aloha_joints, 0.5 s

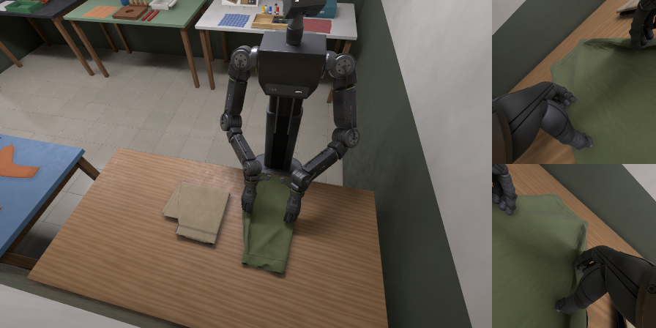R joints 21 13 -39 81 0 -60 47, 544 -86 24, 0 7 -100, 100 -7 0, 66, tips 12 0 104, 18 79 105, 4 79 105, -11 79 102, -23 80 90. L joints 31 21 -54 79 13 -54 48, 556 88 24, -1 -7 -100, -100 8 0, 66, tips 13 0 105, 18 -79 105, 3 -79 105, -11 -79 102, -23 -80 90. Torso joints 842. Base. Camera 999 14 1045, -55 -15 -82, -20 98 -4
[0.532, 0.369, -0.940, 1.373, 0.220, -0.935, 0.844, 0.82, 0.013, 0.000, 0.105, 0.018, -0.079, 0.105, 0.003, -0.079, 0.105, -0.011, -0.079, 0.102, -0.023, -0.080, 0.090, 0.364, 0.229, -0.686, 1.421, -0.002, -1.048, 0.817, 0.82, 0.012, 0.000, 0.104, 0.018, 0.079, 0.105, 0.004, 0.079, 0.105, -0.011, 0.079, 0.102, -0.023, 0.080, 0.090, 0.842, 0.000, 0.000, 0.000]

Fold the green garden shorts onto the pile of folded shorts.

[0.530, 0.364, -0.941, 1.354, 0.216, -0.920, 0.844, 0.82, 0.013, 0.000, 0.105, 0.018, -0.079, 0.105, 0.003, -0.079, 0.105, -0.011, -0.079, 0.102, -0.023, -0.080, 0.090, 0.365, 0.225, -0.687, 1.401, 0.000, -1.033, 0.817, 0.82, 0.012, 0.000, 0.104, 0.018, 0.079, 0.105, 0.004, 0.079, 0.105, -0.011, 0.079, 0.101, -0.023, 0.080, 0.090, 0.842, 0.000, 0.000, 0.000]
